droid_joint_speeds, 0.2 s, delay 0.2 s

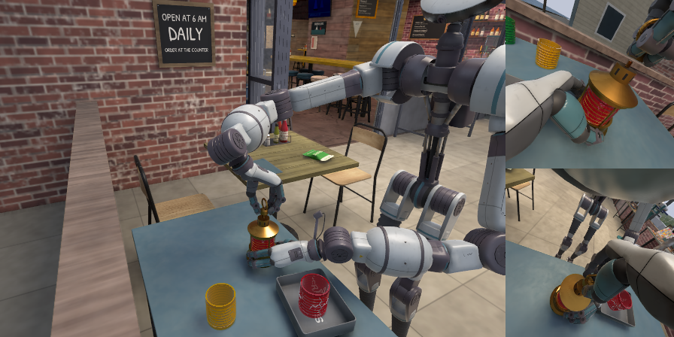R joints 81 27 -79 69 108 -105 -117, 671 -114 196, 0 2 -100, -95 32 1, 18, tips 22 37 153, 35 75 155, 9 77 154. L joints 26 18 -40 90 34 -29 59, 671 -102 28, 9 -83 -55, -100 -10 -1, 87, tips 25 -6 154, 34 -112 155, 11 -115 155. Torso joints 561. Camera 1137 555 694, -49 -77 -41, -85 53 2

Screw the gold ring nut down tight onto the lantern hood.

[-0.02, 0.03, 0.02, 0.04, -0.04, 0.07, -0.04, 0.98, 0.000, 0.000, 0.000, 0.000, 0.000, 0.000, 0.000, 0.000, 0.000, 0.00, 0.00, 0.00, 0.00, 0.00, 0.00, 0.00, 0.39, 0.000, 0.000, 0.000, 0.000, 0.000, 0.000, 0.000, 0.000, 0.000, -0.001]
